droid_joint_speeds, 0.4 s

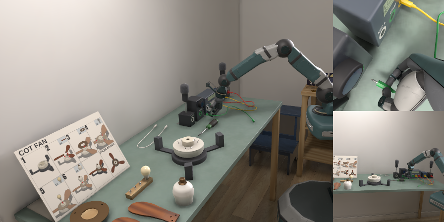R joints 0 36 88 39 123, 699 22 33, 54 51 -67, -24 -67 -70, 1, tips 18 35 106, 19 55 108, 6 46 62. Torso joints 484. Base. Camera 463 1680 746, 27 -89 -37, -96 -25 -10

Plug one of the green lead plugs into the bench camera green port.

[0.03, 0.12, -0.21, 0.09, 0.00, 1.00, 0.000, 0.000, 0.000, 0.000, 0.000, 0.000, 0.000, 0.000, 0.000, 0.000, 0.000, 0.000, 0.000]
